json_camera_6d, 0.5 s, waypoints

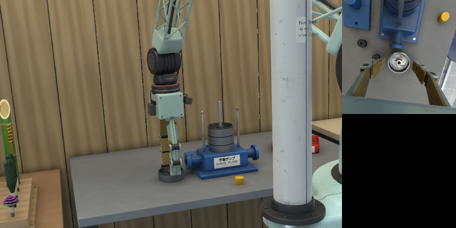R 0 162 1535, 6 98 21, 25 19 -95, 105. Camera 536, -6 -97 -21
{"arm": {"position": [0.000, 0.162, 1.535], "rotation": [0.967, -0.113, 0.227, 0.245, 0.187, -0.951], "gripper": 0.105}}

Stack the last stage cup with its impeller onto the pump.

{"arm": {"position": [0.001, 0.183, 1.539], "rotation": [0.967, -0.112, 0.228, 0.246, 0.192, -0.950], "gripper": 0.105}}
